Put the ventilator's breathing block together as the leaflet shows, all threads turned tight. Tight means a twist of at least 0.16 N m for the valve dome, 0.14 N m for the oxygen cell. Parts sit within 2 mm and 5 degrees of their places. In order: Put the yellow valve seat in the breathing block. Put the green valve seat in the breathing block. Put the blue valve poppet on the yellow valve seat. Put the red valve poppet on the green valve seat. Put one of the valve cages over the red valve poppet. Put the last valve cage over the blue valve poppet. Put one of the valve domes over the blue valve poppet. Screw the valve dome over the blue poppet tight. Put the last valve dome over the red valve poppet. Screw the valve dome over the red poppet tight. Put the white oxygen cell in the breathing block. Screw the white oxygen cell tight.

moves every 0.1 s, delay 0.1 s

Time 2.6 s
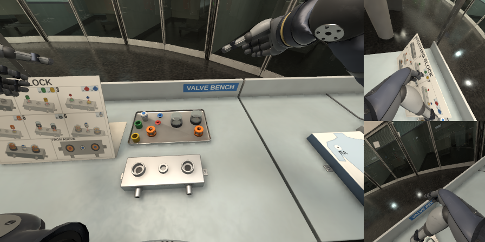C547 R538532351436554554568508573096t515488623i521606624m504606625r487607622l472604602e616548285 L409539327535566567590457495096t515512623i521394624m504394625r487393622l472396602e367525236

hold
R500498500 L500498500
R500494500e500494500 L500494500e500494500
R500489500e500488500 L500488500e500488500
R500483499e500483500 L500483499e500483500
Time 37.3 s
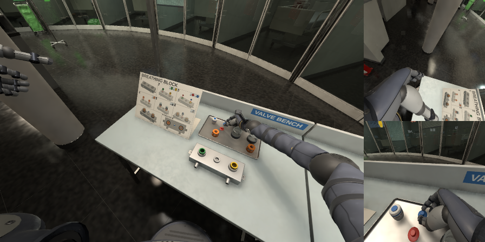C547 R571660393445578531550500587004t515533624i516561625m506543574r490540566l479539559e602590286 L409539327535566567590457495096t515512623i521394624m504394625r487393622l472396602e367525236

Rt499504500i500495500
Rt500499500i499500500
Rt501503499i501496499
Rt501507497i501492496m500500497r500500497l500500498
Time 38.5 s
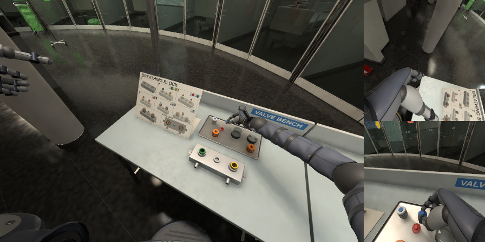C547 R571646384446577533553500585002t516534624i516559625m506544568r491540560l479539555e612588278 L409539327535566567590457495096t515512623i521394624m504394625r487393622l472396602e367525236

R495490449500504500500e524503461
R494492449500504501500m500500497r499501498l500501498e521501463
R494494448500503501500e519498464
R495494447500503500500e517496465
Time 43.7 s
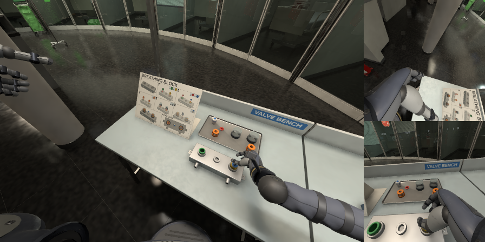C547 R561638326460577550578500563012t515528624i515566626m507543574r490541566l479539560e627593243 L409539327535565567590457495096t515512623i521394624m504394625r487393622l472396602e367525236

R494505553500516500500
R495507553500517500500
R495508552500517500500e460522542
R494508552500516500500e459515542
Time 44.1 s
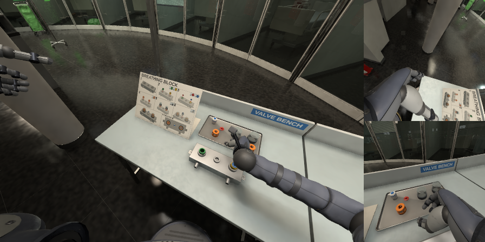C547 R559640347471577557590501544012t515528624i515566626m507543574r490541566l479539560e616603257 L409539327535566567590457495096t515512623i521394624m504394625r487393622l472396602e367525236

R495509552500515499500e458510540
R496511550500515499500e457507536
R497513544500515500500e458504532
R500513529500512500500
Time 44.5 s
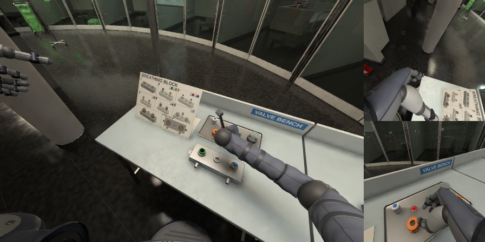C547 R558645369485578561597500523012t515528624i515566626m507543574r490541566l479539560e598608274 L409539327535566567590457495096t515512623i521394624m504394625r487393622l472396602e368525236

R503512515501507500500
R503508505501503500500
hold
R501501500
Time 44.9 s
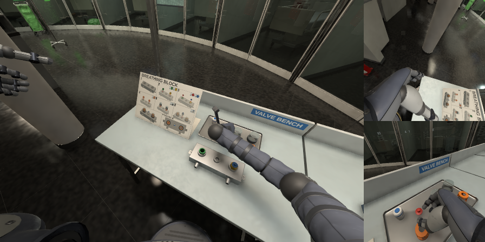C547 R558649375491577563599501514012t515528624i515566626m507543574r490541566l479539560e588609280 L409539327535566567590457495096t515512623i521394624m504394625r487393622l472396602e368525236

hold
hold
hold
hold
R506505507
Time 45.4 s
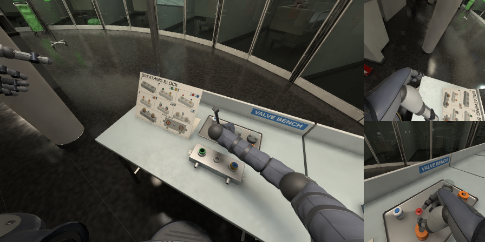C547 R558649376491577563599500514012t515528624i515566626m507543574r490541566l479539560e588609280 L409539327535566567590457495096t515512623i521394624m504394625r487393622l472396602e368525236

R511511515
R512515517
R510517515500501500500
R506516509
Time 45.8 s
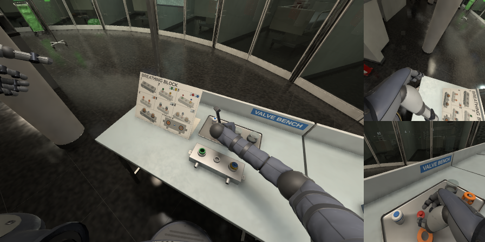C547 R562653380491577563599500514012t515528624i515566626m507543574r490541566l479539560e586609281 L409539327535566567590457495096t515512623i521394624m504394625r487393622l472396602e367525236

R502514503
R500508499
R500502499
hold
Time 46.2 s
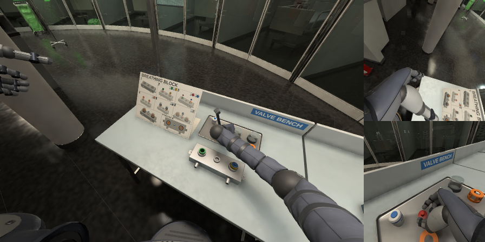C547 R563659383492577563599500513012t515528624i515566626m507543574r490541566l479539560e583609282 L409539327535566567590457495096t515512623i521394624m504394625r487393622l472396602e368525236

hold
Rt500505500i501494500
hold
Rt500505500i501494500
Rt500505500i500494500
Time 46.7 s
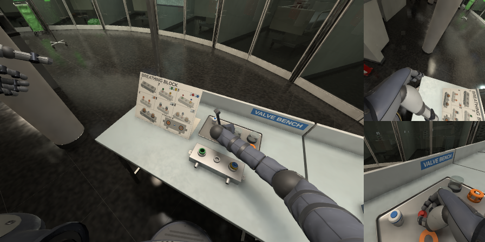C547 R563659383492577563599500513006t515532624i516561626m507543574r490541566l479539560e583609282 L409539327535566567590457495096t515512623i521394624m504394625r487393622l472396602e368525236

Rt500504500i500494500
Rt500504500i500494500
Rt500503499i501495498
Rt501507497i502492496m500500498r500500499l500500498
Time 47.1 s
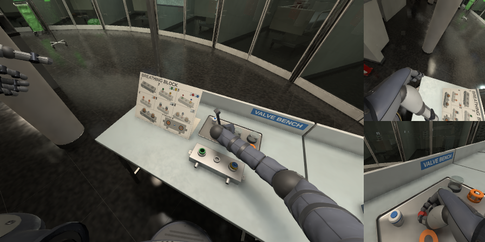C547 R563659383492577563599500513002t515534625i516558627m507543574r490541566l479539560e583609282 L409539327535566567590457495096t515512623i521394624m504394625r487393622l472396602e368525236

Rt501511496i502490496m500500497r500500497l501500497
Rt501507498i501494498m500500497
R500493500500499500500t500506499i500496499m500500497r500500497l501500497
R500481499500498500500m500500497r500500497e511493501
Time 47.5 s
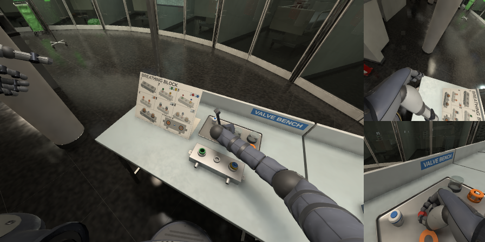C547 R563659383492577563599500513001t515534624i516557626m507543571r490540563l479539557e583609282 L409539327535566567590457495096t515512623i521394624m504394625r487393622l472396602e368525236

R497472495500494500500m500500497
R492471488500490500500t501505498i501495498r500501498l500501499
R487475480500486500500t501506498i501494498m500501498l500501499
R483480474500483500500
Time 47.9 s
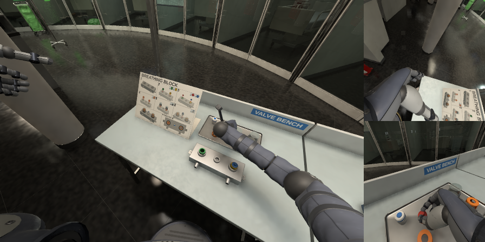C547 R561648379485577562597500524001t515534624i516558626m507543568r490541560l479540555e591607280 L409539327535566567590457495096t515512623i521394624m504394625r487393622l472396602e367525236

R480485471500481500500t501507498i501493498r499501499l500501499e527495483
R478489469500481500500t501508498i501492498m500500498r499501498l500501498e525494483
R477492468500481500500t501509497i501491497m500500497r499501497e522495483
R478493469500481500500t502511497i502490497l500501498e520495484
